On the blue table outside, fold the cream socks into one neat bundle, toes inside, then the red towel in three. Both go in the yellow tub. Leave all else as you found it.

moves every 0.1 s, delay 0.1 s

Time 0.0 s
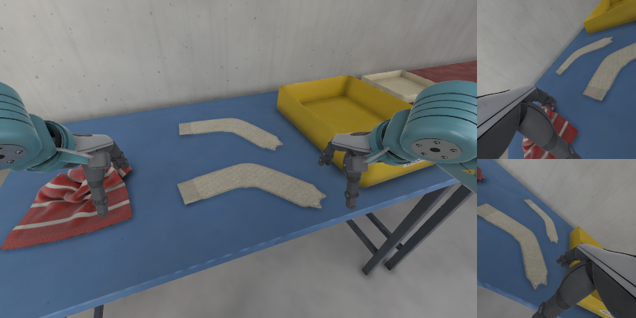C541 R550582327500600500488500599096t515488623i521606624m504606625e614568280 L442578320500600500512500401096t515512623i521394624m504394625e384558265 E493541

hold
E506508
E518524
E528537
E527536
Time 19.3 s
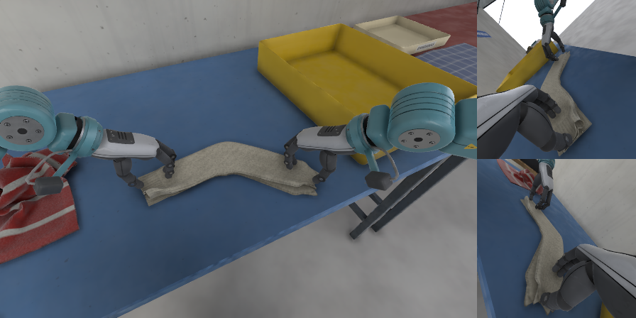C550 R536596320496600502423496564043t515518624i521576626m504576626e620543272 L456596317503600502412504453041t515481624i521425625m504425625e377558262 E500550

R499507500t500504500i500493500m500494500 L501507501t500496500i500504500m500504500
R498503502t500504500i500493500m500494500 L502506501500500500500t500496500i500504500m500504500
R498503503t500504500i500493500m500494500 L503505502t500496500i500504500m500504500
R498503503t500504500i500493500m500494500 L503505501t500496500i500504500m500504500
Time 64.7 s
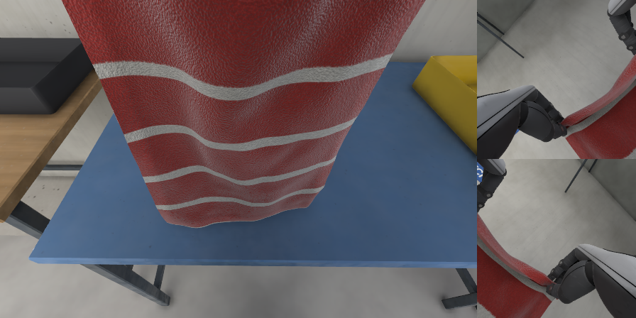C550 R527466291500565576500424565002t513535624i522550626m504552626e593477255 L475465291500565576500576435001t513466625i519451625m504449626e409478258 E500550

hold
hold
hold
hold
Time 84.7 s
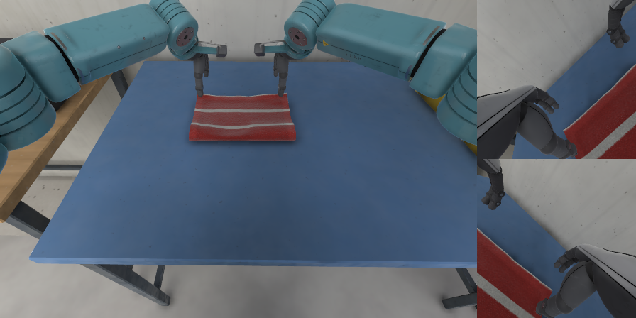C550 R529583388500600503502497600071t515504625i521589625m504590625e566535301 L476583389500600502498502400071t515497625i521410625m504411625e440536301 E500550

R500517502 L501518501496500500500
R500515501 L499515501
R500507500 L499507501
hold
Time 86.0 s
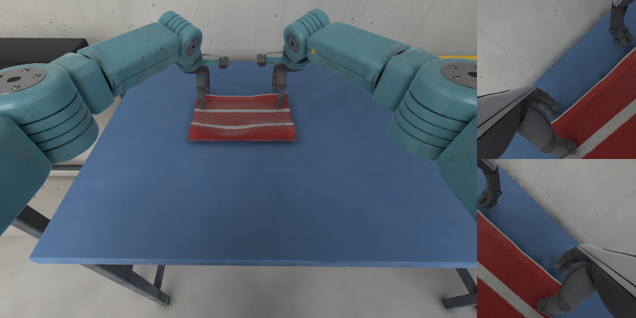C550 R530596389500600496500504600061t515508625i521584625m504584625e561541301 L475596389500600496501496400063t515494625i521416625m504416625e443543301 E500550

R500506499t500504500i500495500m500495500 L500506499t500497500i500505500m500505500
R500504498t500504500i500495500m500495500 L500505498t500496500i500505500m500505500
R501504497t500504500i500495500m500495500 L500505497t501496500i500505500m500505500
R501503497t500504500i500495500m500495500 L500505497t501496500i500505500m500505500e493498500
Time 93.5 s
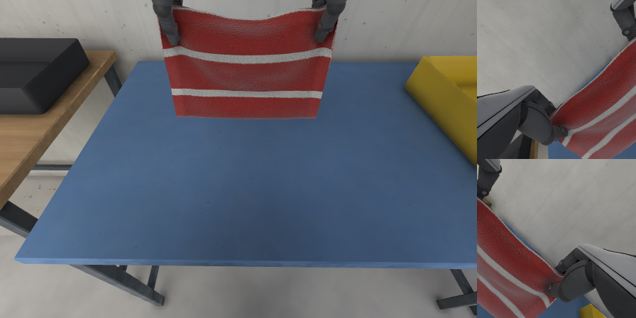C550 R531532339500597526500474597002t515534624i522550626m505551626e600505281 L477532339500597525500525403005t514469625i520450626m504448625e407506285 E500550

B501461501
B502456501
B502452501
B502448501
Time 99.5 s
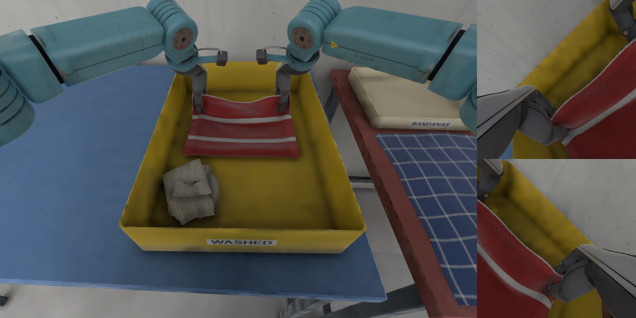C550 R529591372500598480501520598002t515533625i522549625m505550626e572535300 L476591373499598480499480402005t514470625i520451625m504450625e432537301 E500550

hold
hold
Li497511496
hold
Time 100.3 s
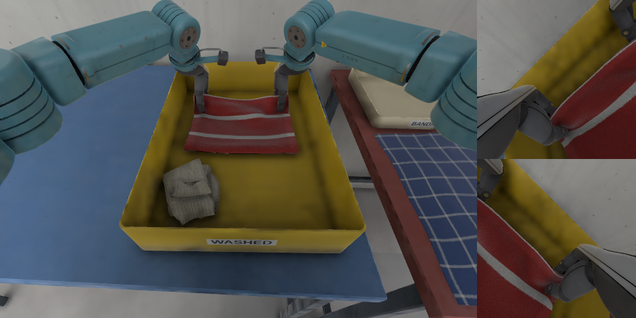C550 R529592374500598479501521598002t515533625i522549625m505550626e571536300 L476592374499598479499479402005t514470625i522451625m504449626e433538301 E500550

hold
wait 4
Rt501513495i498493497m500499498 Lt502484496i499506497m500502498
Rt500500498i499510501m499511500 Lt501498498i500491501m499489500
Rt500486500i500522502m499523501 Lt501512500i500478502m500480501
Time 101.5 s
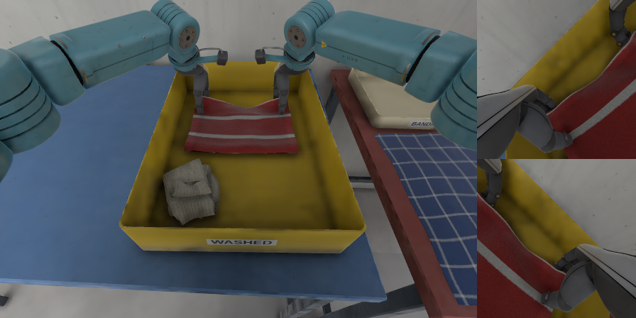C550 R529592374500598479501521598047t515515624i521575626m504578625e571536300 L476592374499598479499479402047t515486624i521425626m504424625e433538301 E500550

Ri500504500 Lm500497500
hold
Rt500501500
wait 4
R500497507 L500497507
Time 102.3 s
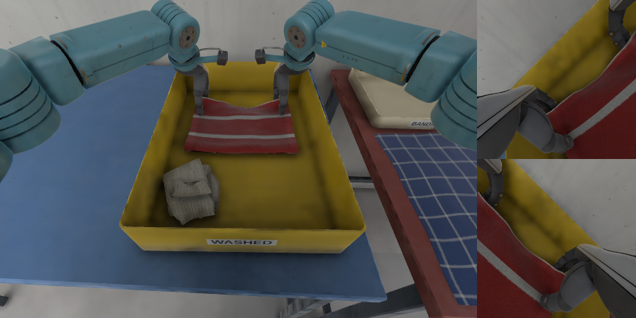C550 R529592374500598479501521598050t515514624i521579626m504579625e571536300 L476592374499598479499479402051t515486625i521420625m504421625e433538301 E500550

R500493518 L500493518
R500489523501500500500 L501488523501500500500
R500479513505500500500 L500479513505500500500
R500469500509500500500 L500469501509500500500e475481498
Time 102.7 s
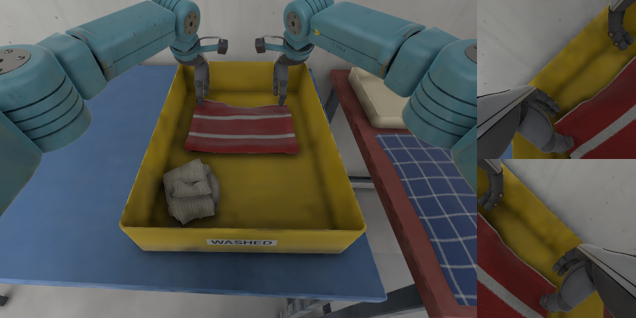C550 R529587380500598482501518598050t515514624i521579626m504579625e563535301 L476587381500598482498482402051t515486625i521420625m504421625e442536301 E500550

R501463493511501500500 L498464494511500500500
R500459487510500500500 L500459487510500499500
R500453482509500500500 L499453481509500499500
R501452473508500500500 L498451474508500500500
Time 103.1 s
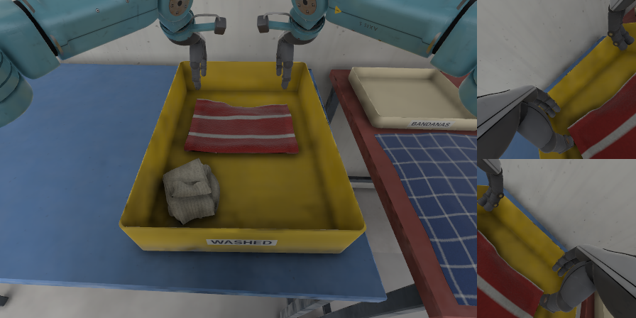C550 R529569376500600497502503600050t515514624i521579626m504579625e577525298 L476569377500600497498497400051t515486625i521420625m504421625e427526299 E500550

R504455466506500500500e530471484 L496455467506500500500e468473486
R507465460503500500500 L493465459503500500500
R509474453 L489474453
R511481450 L487480451
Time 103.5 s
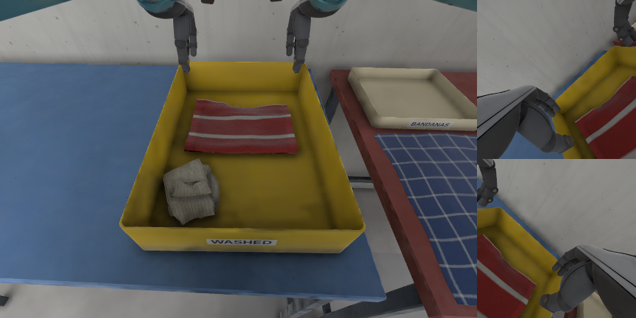C550 R531554360500600504502496600050t515514624i521579626m504579625e590515291 L473554361500600504499504400051t515486625i521420625m504421625e412517293 E500550

R512483450 L487483451e470487481
R510487458 L490487458
R507491469 L492491469
R504496484 L496496484
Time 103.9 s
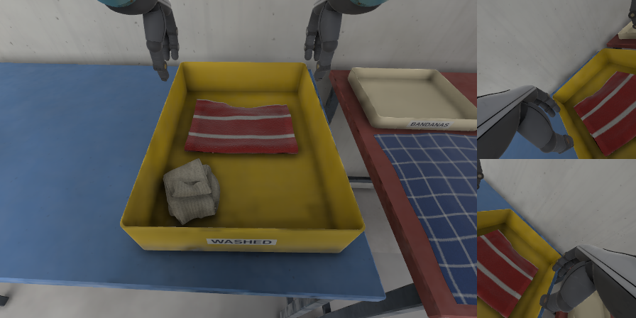C550 R535548344499600504502496600050t515514624i521579626m504579625e599512285 L468548345500600504499504400051t515486625i521420625m504421625e403514287 E500550

hold
hold
L500500500
hold
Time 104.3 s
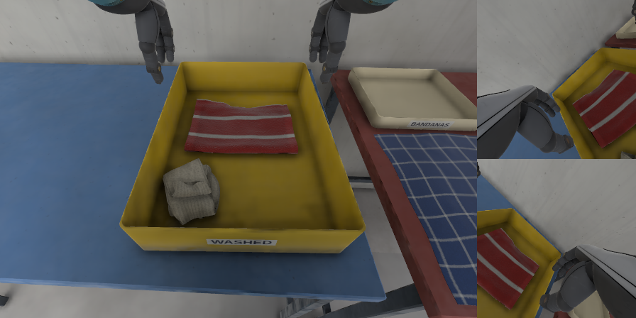C550 R536547341500600503502497600050t515514624i521579626m504579625e601511283 L468547342500600503499503400051t515486625i521420625m504421625e401513285 E500550

hold
hold
hold
hold
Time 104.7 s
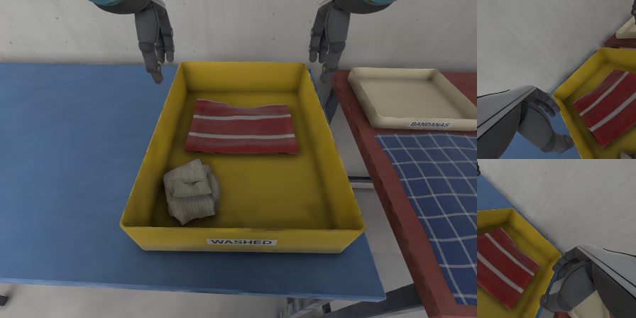C550 R536547341500600503502497600050t515514624i521579626m504579625e601511283 L468547342500600503498503400051t515486625i521420625m504421625e401513285 E500550

hold
hold
hold
hold
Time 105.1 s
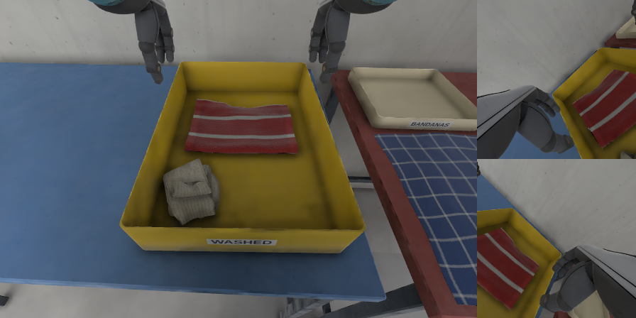C550 R536547341500600503502497600050t515514624i521579626m504579625e601511283 L468547342500600503498503400051t515486625i521420625m504421625e401513285 E500550

done
